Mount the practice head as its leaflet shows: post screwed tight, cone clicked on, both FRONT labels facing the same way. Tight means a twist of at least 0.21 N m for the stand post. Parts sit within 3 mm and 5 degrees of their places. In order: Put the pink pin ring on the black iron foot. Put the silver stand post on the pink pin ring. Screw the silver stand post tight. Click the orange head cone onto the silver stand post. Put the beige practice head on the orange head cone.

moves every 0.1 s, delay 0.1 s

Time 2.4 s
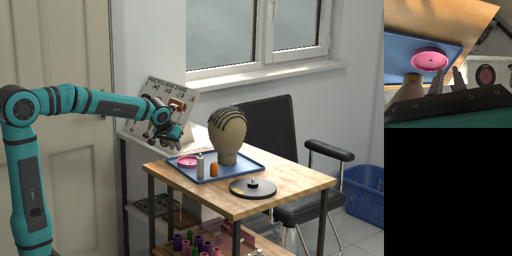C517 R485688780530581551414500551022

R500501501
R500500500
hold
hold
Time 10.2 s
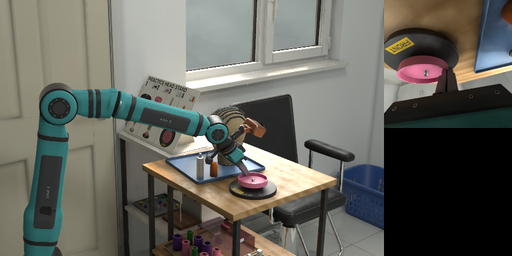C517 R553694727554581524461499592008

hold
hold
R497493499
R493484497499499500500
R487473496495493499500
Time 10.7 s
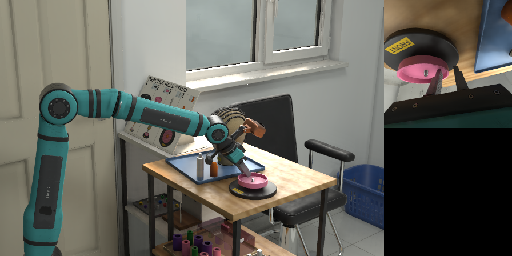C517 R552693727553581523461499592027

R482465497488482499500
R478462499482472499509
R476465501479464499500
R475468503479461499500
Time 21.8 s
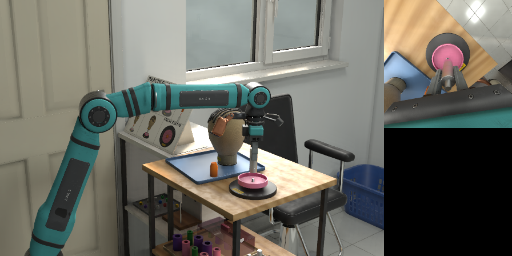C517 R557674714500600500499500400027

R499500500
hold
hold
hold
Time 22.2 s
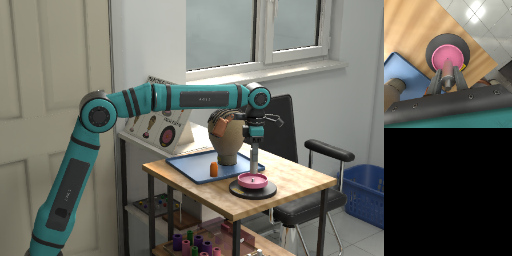C517 R557675714500600500499500400027

hold
hold
R498498502
hold
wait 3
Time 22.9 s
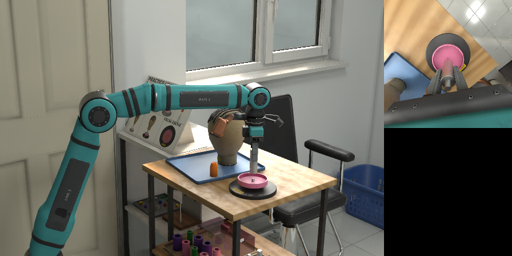C517 R557675715500600500499500400027

R499504501
R499511502
R499516502
R499518501
R499515500
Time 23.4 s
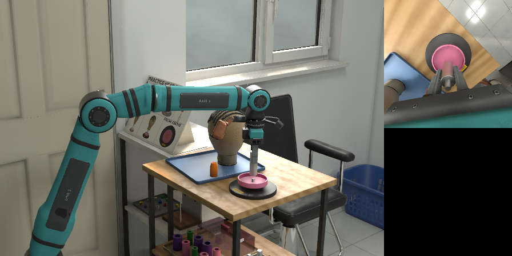C517 R557679715500600500499500400027

R499512500
R499508500
hold
hold
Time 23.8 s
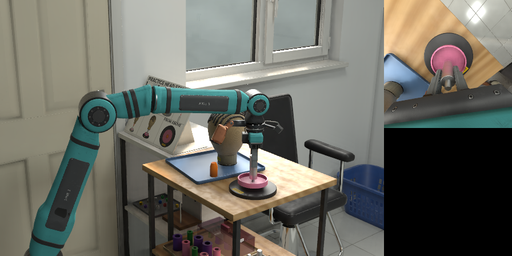C517 R557681715501600500499500400027

hold
R499502500
R499497500
R499495500
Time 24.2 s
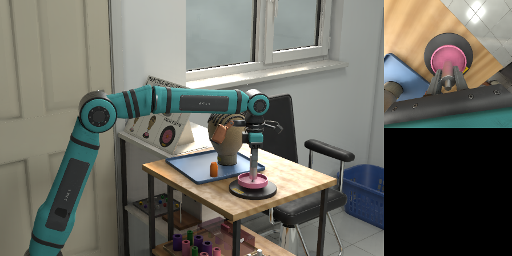C517 R557681715500600500499500400027

R499493499
hold
R498495499
R498500500
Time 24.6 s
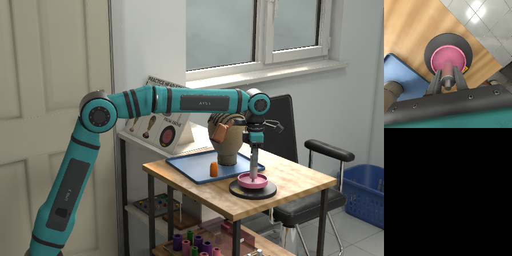C517 R557680715500600500499500400027

R499503500
R499505500
R499506500
R499505501
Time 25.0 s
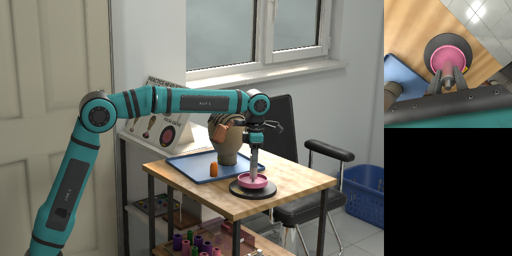C517 R557681714500600500499500400027

R499505501
hold
hold
hold
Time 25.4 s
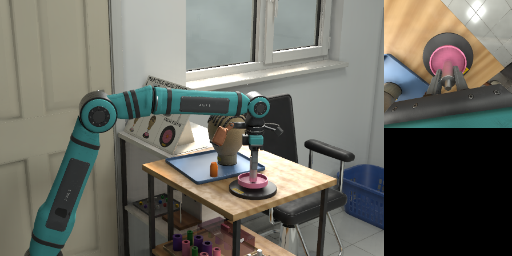C517 R557683714500600500499500400027

R499500501500523500500
R499500501500546500500
R499500501500565500500
R499500501500572500500
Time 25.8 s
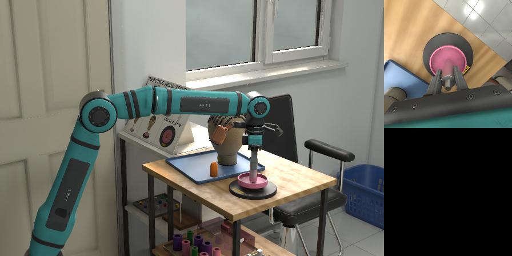C517 R557683714500600500472500404027

R499500501500574500500
R499500501500575500500
R499500501500575500500
R499500501500576500500
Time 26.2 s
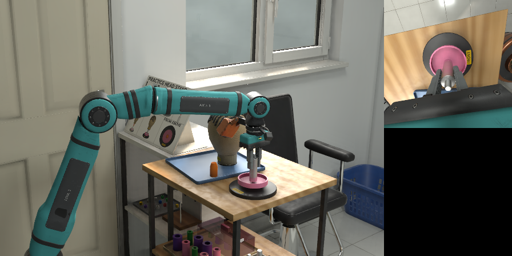C517 R557683714500600500411500454027

R499500501500576500500
R499500501500576500500
R499500501500575500500
R499500502500575500500
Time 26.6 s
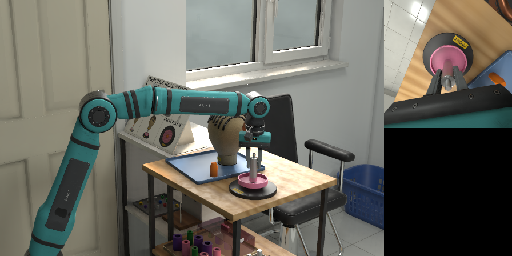C517 R557683714500600500406500535027

R500500502500575500500
R500500502500575500500
R500500501500575500500
R500500501500576500500
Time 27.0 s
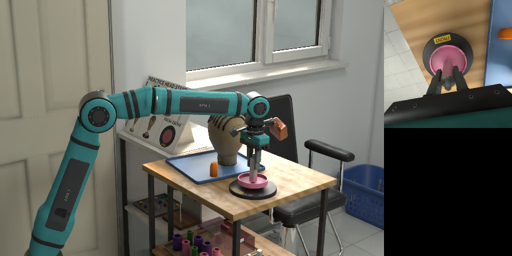C517 R557683714500600500463500593027

R500500501500576500500
R500500501500576500500
R500500501500575500500
R500500501500575500500
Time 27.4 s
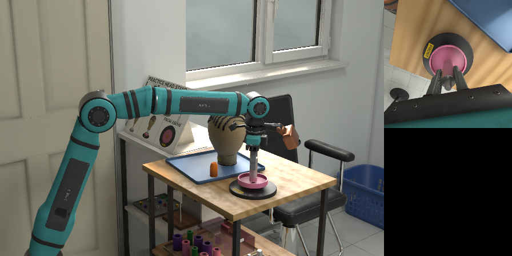C517 R557683715500600500544500590027

R500500501500575500500
R500500501500575500500
R500500500500576500500
R500500500500576500500
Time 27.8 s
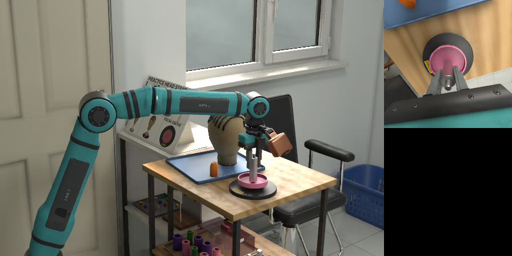C517 R557683715500600500596500529027

R500500500500576500500
R500500500500575500500
R500500500500575500500
R500500500500571500500
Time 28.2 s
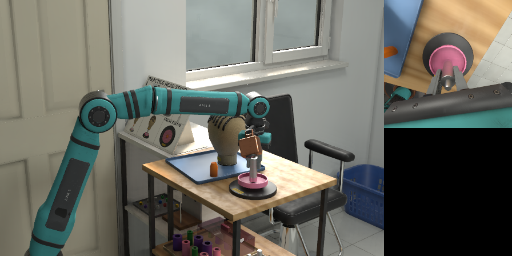C517 R557683715500600500586500449027

R499500500500552500500
R499500500500530500500
hold
hold
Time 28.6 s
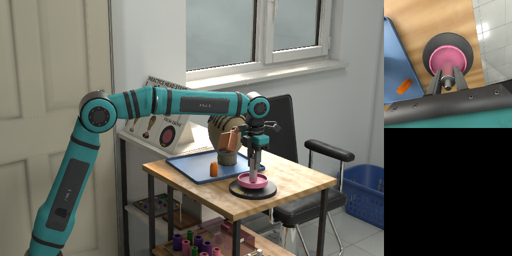C517 R557683715500600500547500412027

hold
hold
R499500500500500500510
R499500500500500500509
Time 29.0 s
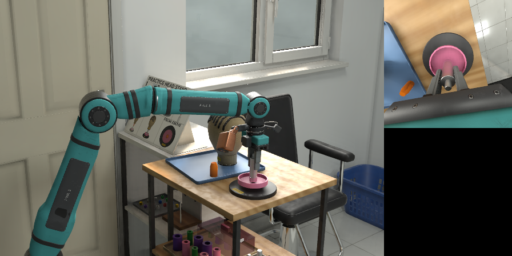C517 R557683715500600500545500411029

hold
hold
R498499501500488500510
R498499501500466500500
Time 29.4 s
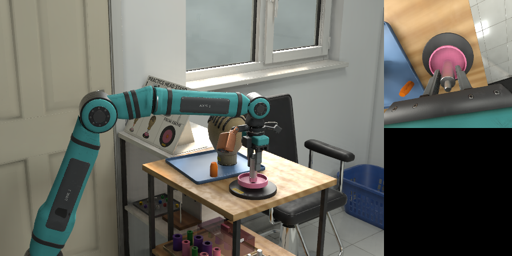C517 R557683714500600500545500411036

R499499501500445500500
R499498500500432500500
R499498500500427500500
R498498500500425500500
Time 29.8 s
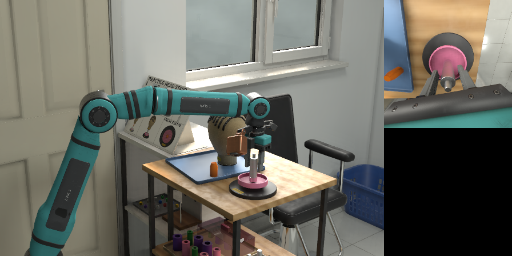C517 R557683715500600500586500450046

R498499500500425499500
R499499500500425499500
R499499500500425499500
R499498501500425499500
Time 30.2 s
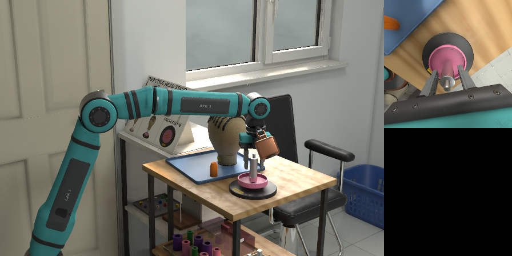C517 R557683714500600500595500530046

R498498501500425500500
R498498501500425500500
R498498500500425500500
R499499500501425500500
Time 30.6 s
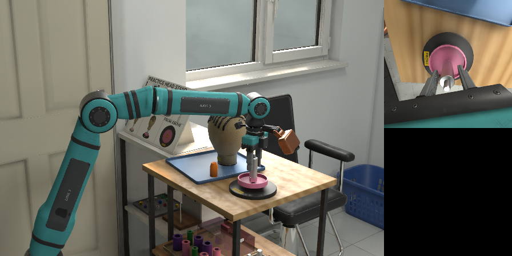C517 R557683715500600499542501591046

R499499500501425500500
R499499500501425500500
R499498500501425500500
R499498500501425500500
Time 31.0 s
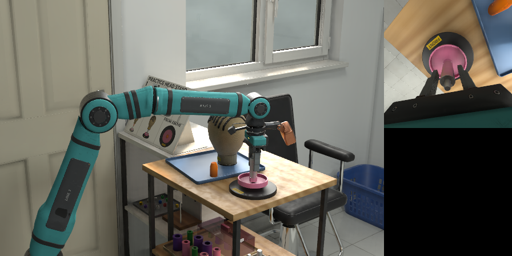C517 R557684715500600500461500592046

R499498500501425500500
R499499500500425500500
R498499500500425500500
R498499501500425500500
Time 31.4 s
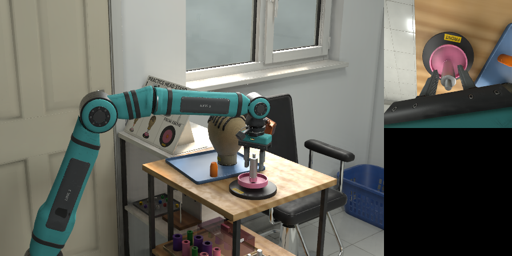C517 R557683714500600500405500533046

R499498501500425500500
R499498501500425500500
R499498500500425500500
R499499500500425501500
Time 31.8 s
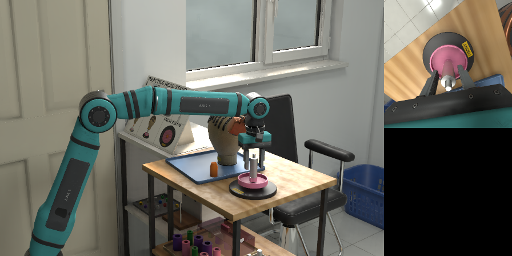C517 R557683715501600500412500452046

R499499500500435501500
R499499500500451501500
R499498500500470500500
R498498500
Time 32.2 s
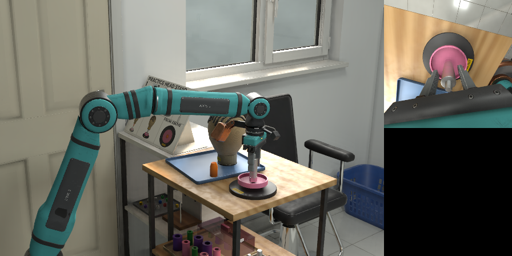C517 R557683714500600500463500407046

hold
hold
R499499501499500500460
R499499501500500500460
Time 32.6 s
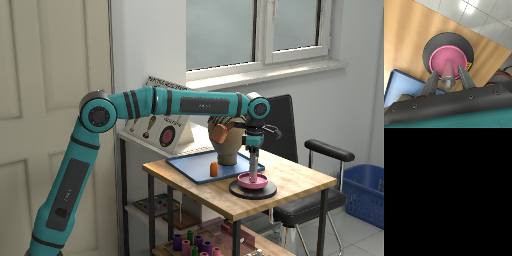C517 R557683714500600500471500404044

R499499501500500500466
hold
R499499501500512500500
R499499501500533500500
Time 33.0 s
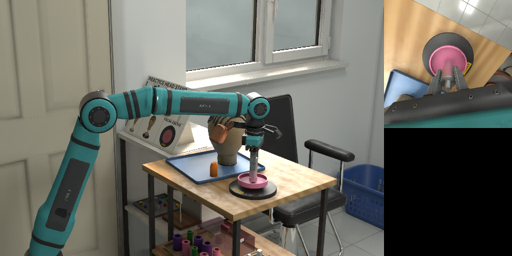C517 R557683714500600500469500405027

R499499501500553500500
R499499501500565500500
R499499501500570500500
R499499501500571500500
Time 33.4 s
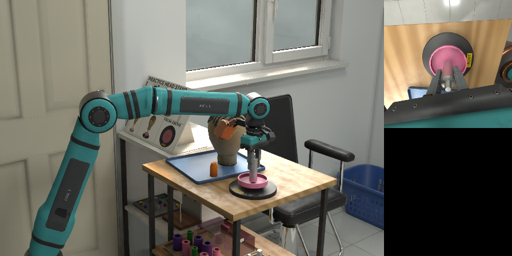C517 R557683714500600500419500441027

R499499501500571500500
R499499501500571500500
R499499501500572500500
R500499501500572500500
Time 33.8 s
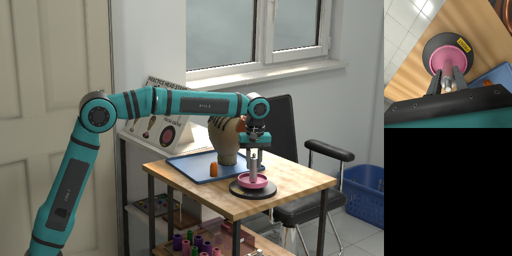C517 R557683714500600500401500516027

R500499501500572500500
R500499501500572500500
R500499501500572500500
R500499501500572500500
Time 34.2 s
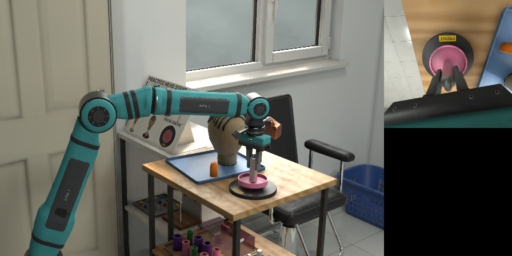C517 R557684714500600500442500581027

R500499501500571500500
R500499501500571500500
R500499501500571500500
R500499501500572500500
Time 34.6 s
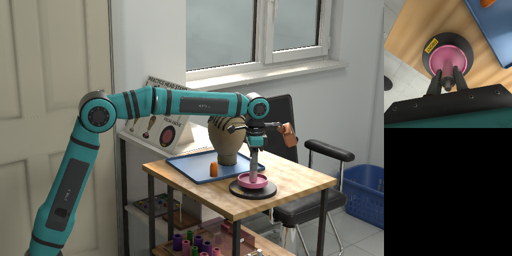C517 R557684714500600500516500599027

R500499501500572500500
R500499501500572500500
R500499501500572500500
R500499500500572500500
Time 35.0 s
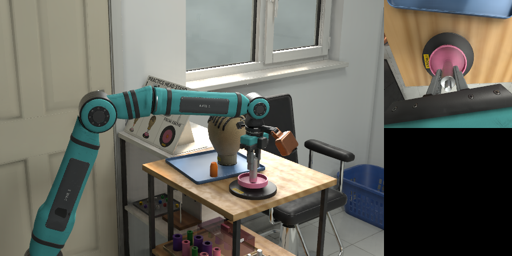C517 R557684715500600500582500558027

R500499500500572500500
R500499500500571500500
R500499500500571500500
R500499500500571500500
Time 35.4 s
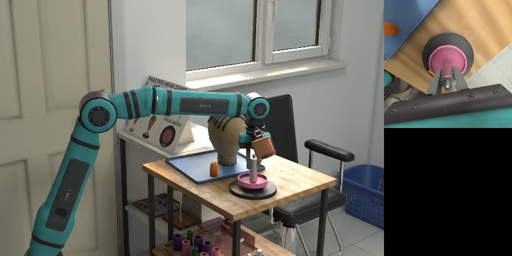C517 R557684715500600500599500483027

R500499500500572500500
R499499500500572500500
R499499500500560500500
R499499500500539500500
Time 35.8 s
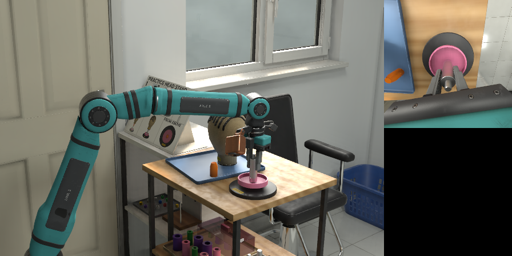C517 R557684715500600500559500419027

hold
hold
hold
hold
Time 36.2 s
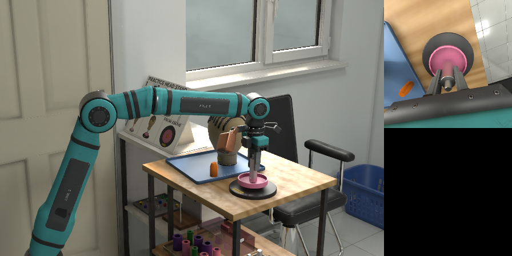C517 R557684714500600500545500411027

R499499500500500500510
R499499500500500500509
hold
hold
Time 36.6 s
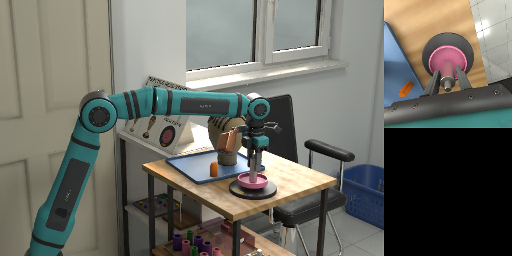C517 R557684714500600500545500411036

R499498501500497500510
R499498501500477500500
R499498501500455500500
R498498500500436500500
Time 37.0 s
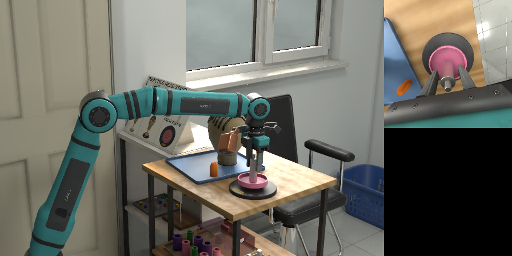C517 R557684715500600500561500421046

R498498500500428500500
R498499500500426499500
R499499501500425499500
R499499501500425499500
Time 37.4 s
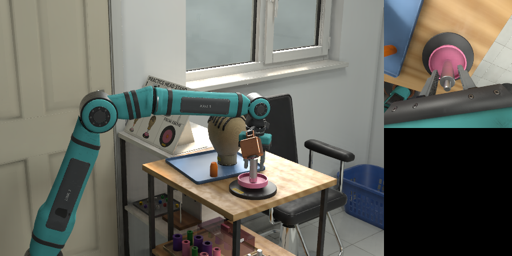C517 R557684714500600500599500489046

R499498500500425499500
R499498500500425500500
R498498500500425500500
R498499500500425500500
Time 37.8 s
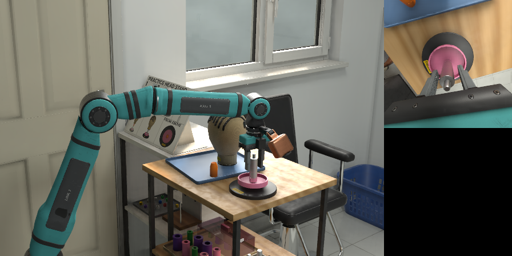C517 R557684714499600500575501566046

R498499501500425499500
R499498500501425499500
R499498500501425499500
R499498500501425500500
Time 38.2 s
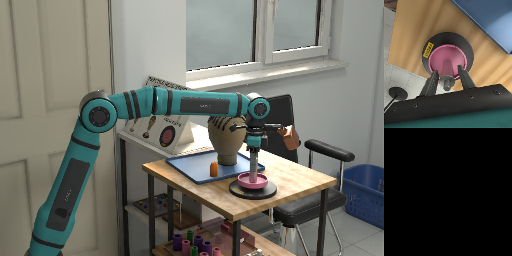C517 R557684715500600500501500600046

R499499500500425500500
R499499501500425500500
R499499500500425500500
R498498500500425500500
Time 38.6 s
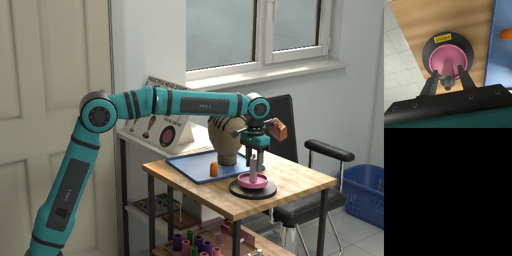C517 R557684715500600500427500568046

R498498500500425500500
R499498500500425500500
R499499501500425501500
R499499500500425501500
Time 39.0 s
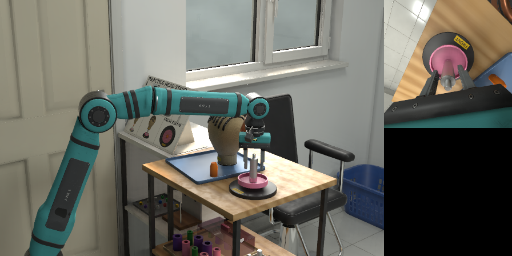C517 R557684714501600500400501491046

R499499500500425501500
R499498500500425500500
R499498501500428500500
R499498501500443500500
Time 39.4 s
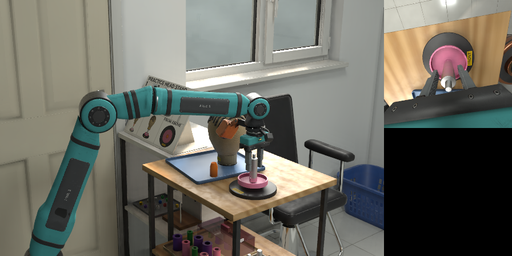C517 R557684714501600500439500421046

R499499501500461500500
R499499500500479500500
hold
hold
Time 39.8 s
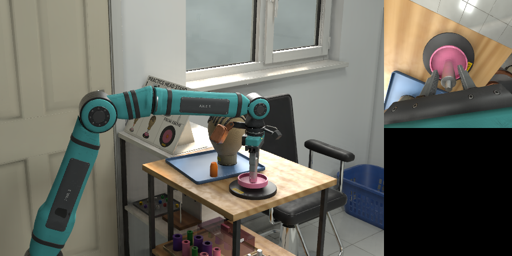C517 R557684714500600501470501405046

R498498500499500500460
R498498501499500500460
R498498501499500500464
R498499501500500500500
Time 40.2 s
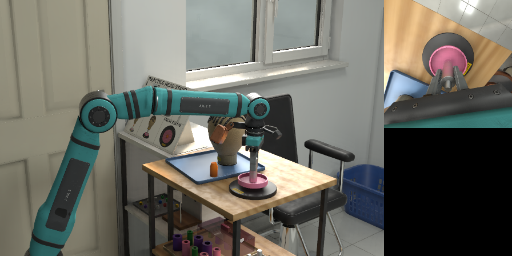C517 R557684714500600500471500404027

R499499501500504500500
R499499501500522500500
R499499501500543500500
R499499501500560500500
R499499501500568500500
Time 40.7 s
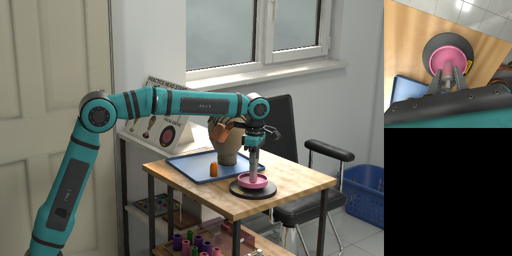C517 R557684714500600500447500415027

R499499501500571500500
R499499501500572500500
R499499502500572500500
R499499502500572500500
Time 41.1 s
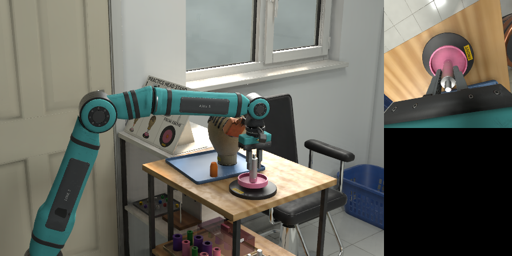C517 R557684714500600500403500477027

R499499502500571500500
R500499502500571500500
R500499502500571500500
R500499502500572500500
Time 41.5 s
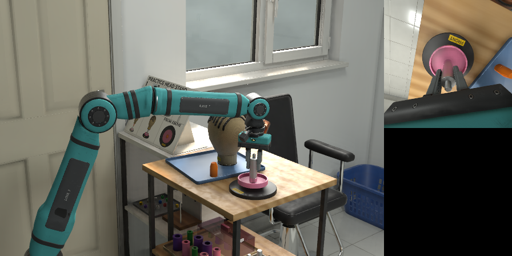C517 R557684714500600500415500552027

R500499502500572500500
R500499502500572500500
R501499501500572500500
R501499501500572500500
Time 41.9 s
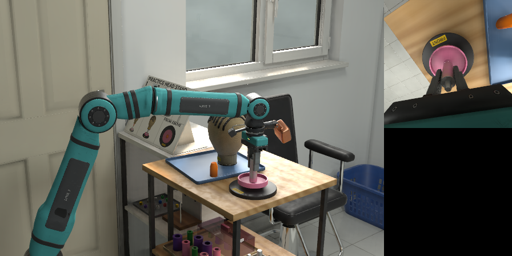C517 R557684714500600500477500597027

R501499501500572500500
R501499501500571500500
R501499501500571500500
R501499501500571500500
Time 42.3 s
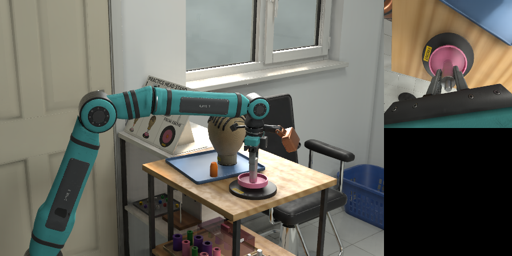C517 R557684715500600500553500585027

R500499500500572500500
R500499500500572500500
R500499500500572500500
R500499500500572500500
